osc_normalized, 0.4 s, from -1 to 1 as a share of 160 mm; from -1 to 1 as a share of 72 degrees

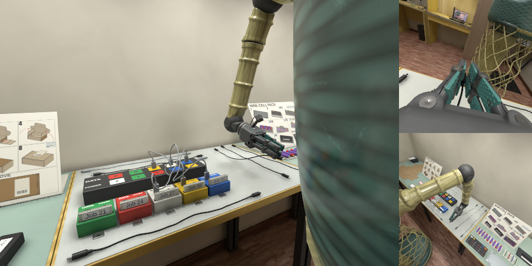R 372 -483 901, -91 27 -32, 28 96 0, 11. Base. Camera 153 178 1096, 65 -74 -20, -75 -66 -2

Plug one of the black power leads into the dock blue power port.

[0.278, 0.345, 0.097, 0.001, -0.061, 0.371, 1.00, 0.000, 0.000, -0.001]
